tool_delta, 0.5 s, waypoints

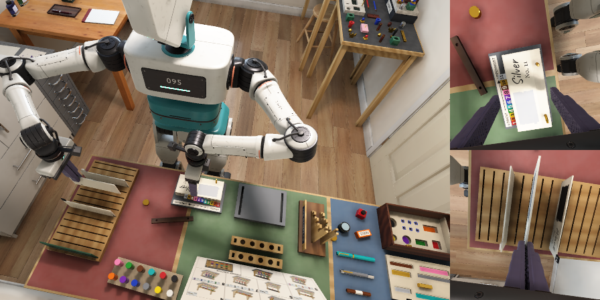R -486 892 418, 0 100 0, -21 0 -98, 2. L -54 928 430, -2 100 -2, 20 2 98, 93. Base. Camera 1032, 5 85 53, 100 -5 0

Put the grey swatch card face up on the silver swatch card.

R555498445528511525498 L564458464528512533500 B500500500
